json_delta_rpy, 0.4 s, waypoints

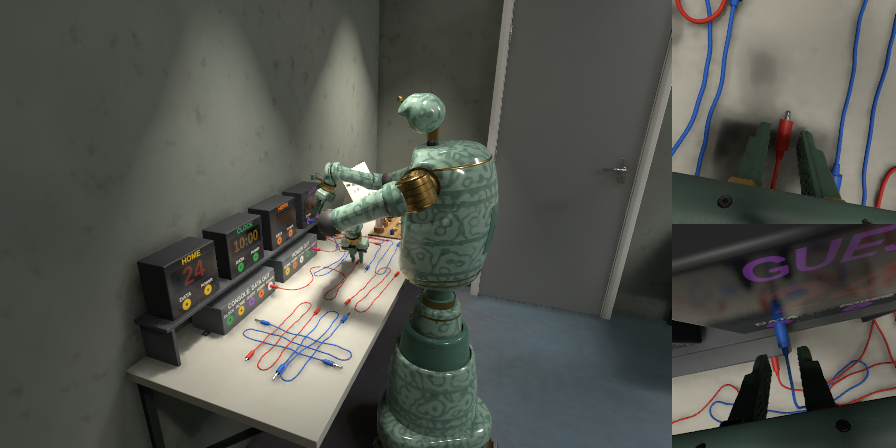R 578 -161 208, 42 0 -91, 0 -100 0, 26. L 372 -127 21, 2 -37 -93, -100 -4 0, 26. Base. Camera -156 1330 753, 37 -86 -34, -92 -39 -2

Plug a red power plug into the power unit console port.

{"right": {"position": {"x": 0.0, "y": 0.6, "z": 0.2}, "rotation": {"roll": 0.0, "pitch": 0.1, "yaw": 0.0}}, "left": {"position": {"x": 0.1, "y": -0.2, "z": -4.9}}}
